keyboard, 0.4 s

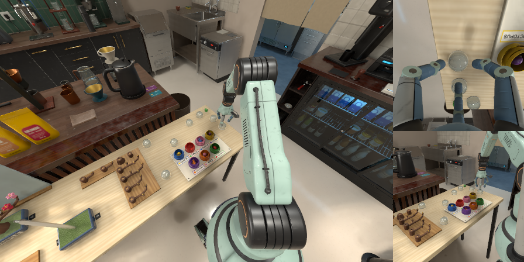R 183 689 638, 0 100 0, -99 0 -11, 59, tips 0 -37 147, 33 19 146, -32 18 147. Base. Camera 754, 0 78 62, 100 0 0

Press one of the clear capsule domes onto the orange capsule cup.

> f29 w1 x14 thumb 0 6 0 index -3 -1 0 middle 6 -3 0
